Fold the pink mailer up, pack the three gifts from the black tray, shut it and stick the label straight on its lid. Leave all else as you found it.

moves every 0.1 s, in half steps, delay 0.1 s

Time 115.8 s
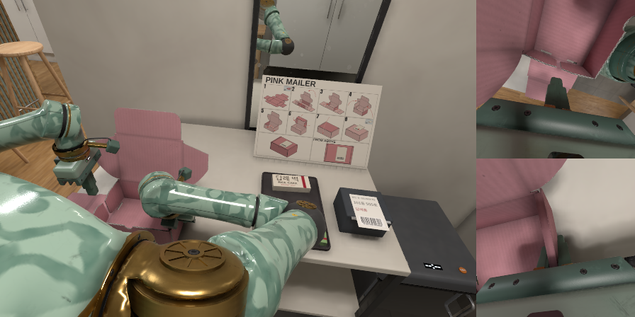C540 R468649359505591541599500489009e536605324 L409629364500600501505501400000e342594354

R518502496 L435514515500412500500e440490471
R520502497 L432516515500406500500e439488465
R520502497 L433518513500408500500e443488463
R520502497 L437522511500416500500
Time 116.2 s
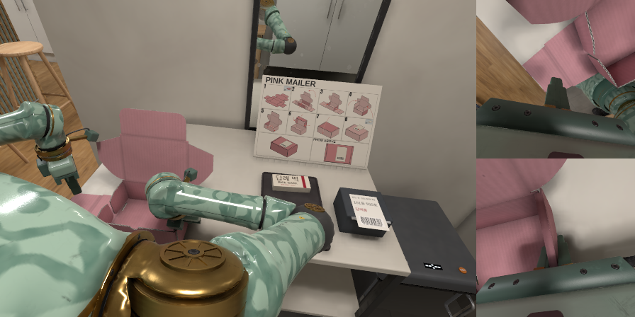C540 R472649359505591541599500489009e539604322 L395632367500600500566500424000e329591348

R517502497 L443530508500426500500
R513502499 L445536507500434500500
L452542505500446500500
L460546503500454500500
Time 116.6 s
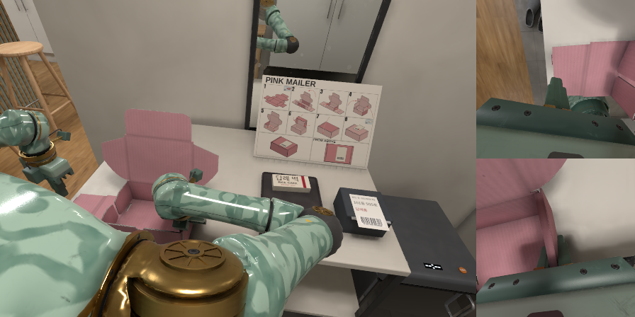C540 R475649359505591541599500489009e542603319 L383639369499600500595501469000e319590340

L476548502500468500500
L487548501500482500500
L496538499500492500500
L501526498
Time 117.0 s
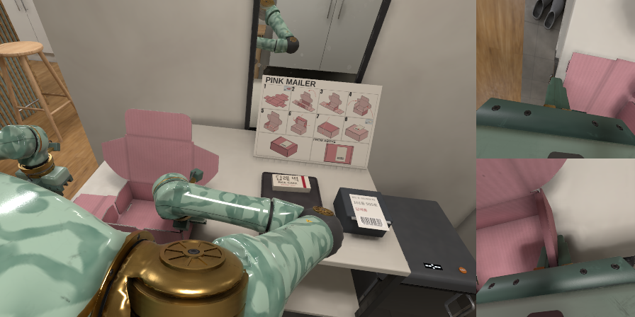C540 R475649358505591541599500489009e543603319 L378649369499600500599501489000e316593335

L504518498
L503514500
hold
hold
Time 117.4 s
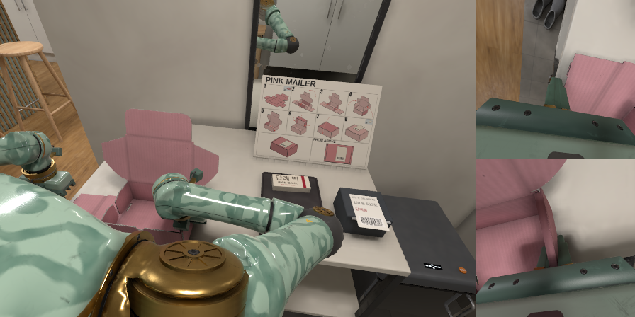C540 R475649358505591541599500489009e543603319 L379652369499600500599501489000e316595334

L507504500
L512504501
L517502500
L519498501
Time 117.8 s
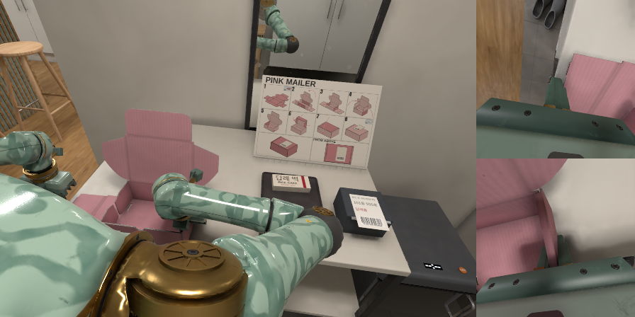C540 R475649358505591541599500489009e543603319 L379652369499600500599501489000e317595335

L514488501500500493500
L508478499499500487500
L508472496499500482500
L510468497498500476500
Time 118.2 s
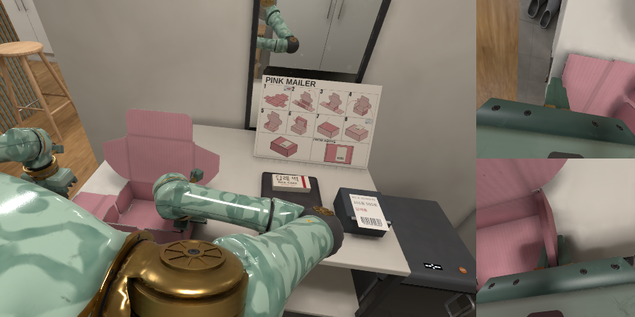C540 R475649359505591541599499489009e543603319 L382649369504600500599496489000e317595335

L515470496495502466500e472496467
L519472494495502456500
L525478493493500448500
R497502498502500501500 L529482494491500441500
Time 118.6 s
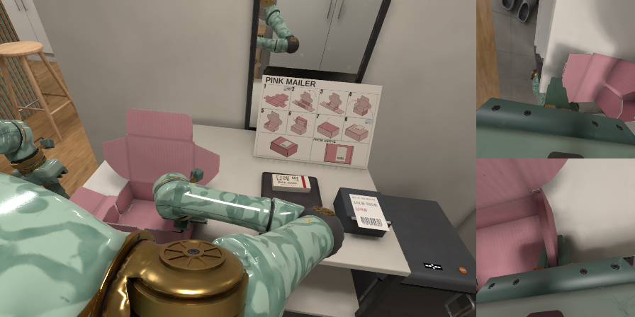C540 R475649359505591541599499489009e543603319 L384643369530595497595470489000e311593329

R496502499 L533494492491502434500
L535506493492502430500
L531508495493500435500
L530504497493498445500
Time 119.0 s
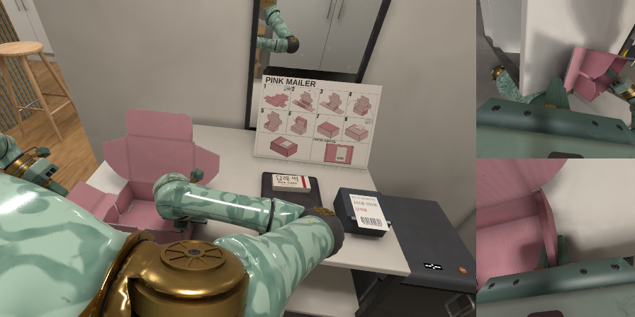C540 R475649358505591541599499489009e543603319 L390643368569571491571430492000e306595319

L526490499497498463500
L525474496498500479500
L526458494498500489500
L525448496499500492500
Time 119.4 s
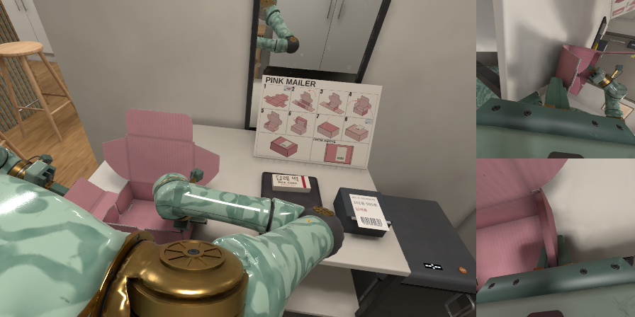C540 R475649358505591541599499489009e543603319 L395640368584553490552415494000e307599315

L532446496500500497500
L544448495500500503500
L552454493502500504500
L555462493501500506510
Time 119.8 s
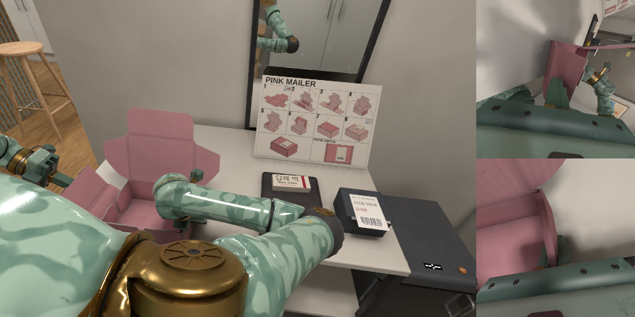C540 R475649359505591542599500489009e543603319 L403629367585552490552415494000e307598318

L559474493502500511500
L562484493503500520515
L556492491504500522500
L546494494502500521500
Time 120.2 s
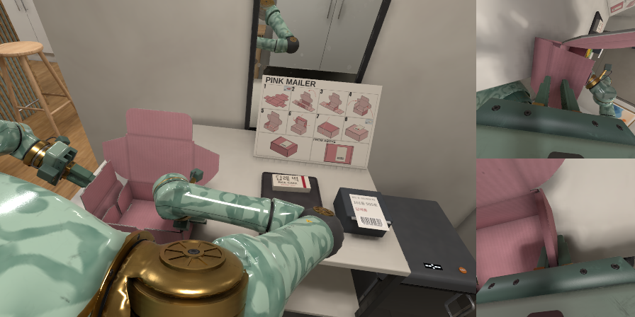C540 R475649359505591542599500489009e543603319 L416624365579561491561421493020e313599327

L527496497501500513500
hold
hold
hold
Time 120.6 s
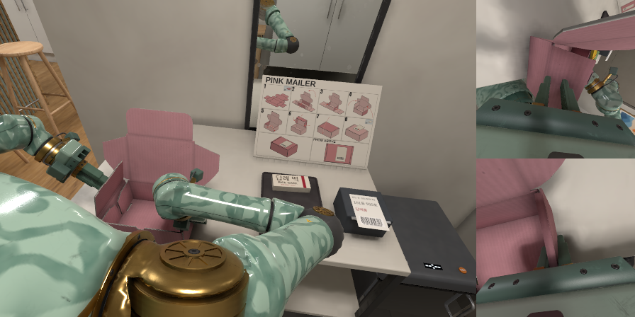C540 R475649359505591542599500489009e543603319 L421624365574567492567426493020e319599334

L512510497502500514516
L522520496505500531532
L528526496506500539500
L527528497505498538500
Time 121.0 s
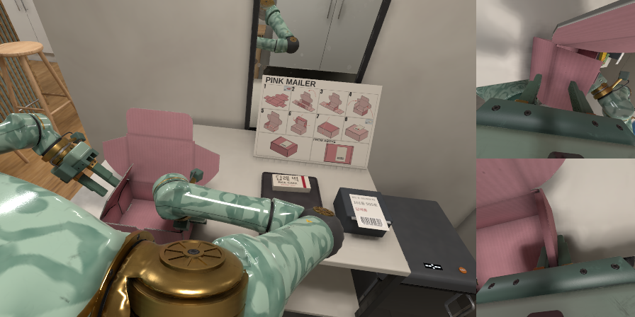C540 R475649359505591542599500489009e543603319 L424626364563577493577436491052e322598339

L522536496503500530500
L517540497504500522500
L508536499509500519500
L503528500516500519497
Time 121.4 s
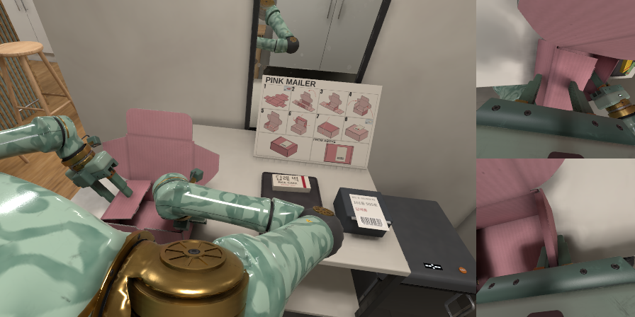C540 R475649359505591541599500489009e543603319 L428634364546589496588454491053e333597348

L497524500519500521500
L497524500524498525489
L494530501532494538500
L492538501535490547496e575490537
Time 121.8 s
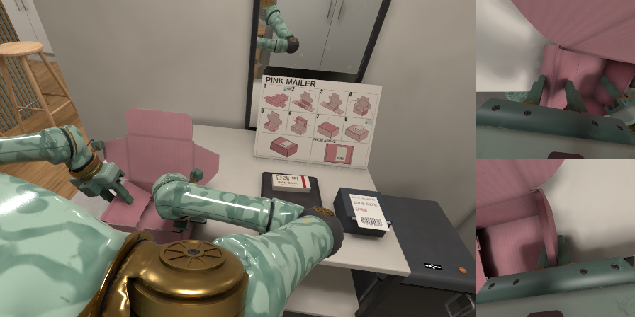C540 R475649359505591541599500489009e543603319 L427639364530595511595472486039e339596351

L492534504535490537500
L495528504532494521495
L496522502526498509500
L497518500520498502495
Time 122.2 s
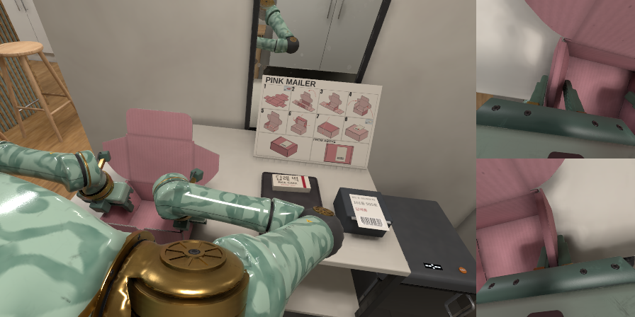C540 R475649359505591541599500489009e543603319 L426646365507593535599497488031e351596357

L497512500
L492514501503500502490
L490512500
L489512502498500503490
